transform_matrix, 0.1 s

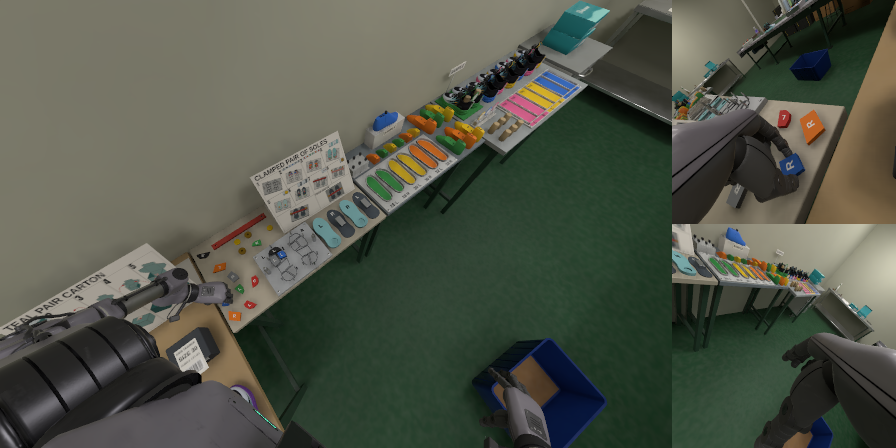R 296 -373 259, 0 0 -100, 100 0 0, 96, tips 15 -12 123, 26 105 124, 5 106 125, -16 106 122, -40 102 103. L 79 472 15, 0 0 -100, -62 78 0, 12, tips 15 -27 125, 22 -65 126, 5 -44 73, -11 -40 65, -27 -38 59. Base. Head 32 64. Camera 213 33 957, 37 23 -90, 53 -85 0
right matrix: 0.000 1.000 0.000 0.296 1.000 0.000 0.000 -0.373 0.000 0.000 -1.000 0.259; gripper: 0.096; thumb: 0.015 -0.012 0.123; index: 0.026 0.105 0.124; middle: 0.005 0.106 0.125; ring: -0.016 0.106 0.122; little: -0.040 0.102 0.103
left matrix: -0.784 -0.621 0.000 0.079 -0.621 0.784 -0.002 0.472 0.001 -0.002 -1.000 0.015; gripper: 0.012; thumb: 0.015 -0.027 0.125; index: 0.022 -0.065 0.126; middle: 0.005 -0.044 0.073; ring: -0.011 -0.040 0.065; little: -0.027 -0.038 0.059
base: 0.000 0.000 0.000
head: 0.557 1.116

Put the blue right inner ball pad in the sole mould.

left matrix: -0.783 -0.622 0.001 0.079 -0.622 0.783 -0.001 0.471 0.000 -0.001 -1.000 0.014; gripper: 0.000; thumb: 0.015 -0.032 0.123; index: 0.022 -0.060 0.124; middle: 0.005 -0.044 0.071; ring: -0.011 -0.040 0.062; little: -0.027 -0.038 0.056
